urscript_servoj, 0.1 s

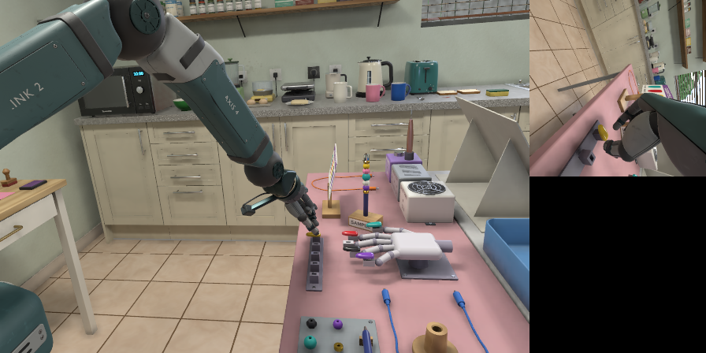R joints 33 55 89 -11 -42, 631 -381 50, 3 -49 -87, 100 -1 3, 12, tips 15 27 124, 15 66 126, 6 44 74. Torso joints 650. Base. Camera -177 -402 452, 93 15 -32, 13 -99 -7
servoj([0.5713, 0.9538, 1.5564, -0.2003, -0.7292])
rq_move(222)
set_thumb([0.015, 0.027, 0.124])
set_index([0.015, 0.066, 0.126])
set_middle([0.006, 0.044, 0.074])
set_torso([0.650])
set_base([0.000, 0.000, 0.0000])

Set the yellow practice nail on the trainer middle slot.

servoj([0.5727, 0.9779, 1.5367, -0.1936, -0.7126])
rq_move(223)
set_middle([0.006, 0.044, 0.075])
set_base([0.000, 0.000, -0.0003])
